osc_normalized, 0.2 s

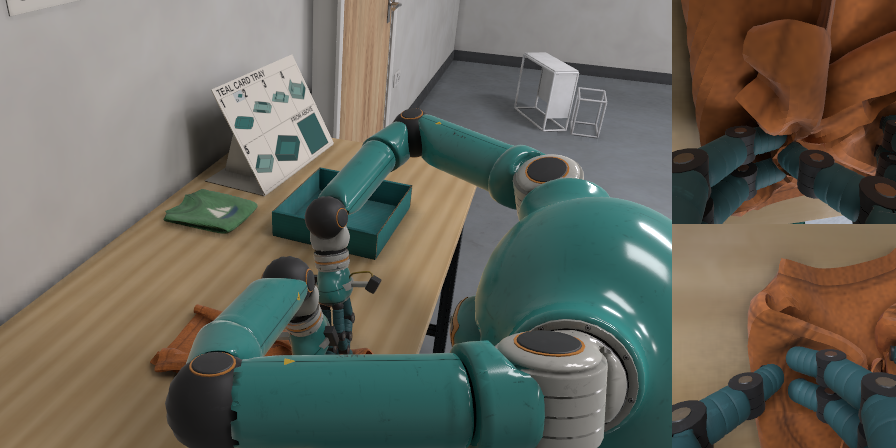R 373 -97 820, -23 24 -94, 6 97 23, 1, tips 0 -9 145, 12 10 147, -12 10 146. L 370 -5 823, -21 -24 -95, 6 -97 23, 0, tips 0 5 142, 12 -6 144, -12 -5 144. Base. Camera 157 742 1548, 24 -84 -48, -96 -29 3

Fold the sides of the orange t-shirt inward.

[-0.003, 0.003, 0.000, 0.000, 0.000, 0.000, 0.89, 0.000, -0.010, 0.001, 0.000, 0.000, 0.000, 0.000, 0.000, 0.000, -0.006, 0.001, 0.000, 0.000, 0.000, 0.000, 1.00, 0.000, 0.000, 0.000, 0.000, 0.000, 0.000, 0.000, 0.000, 0.000, 0.000, 0.000, 0.000]
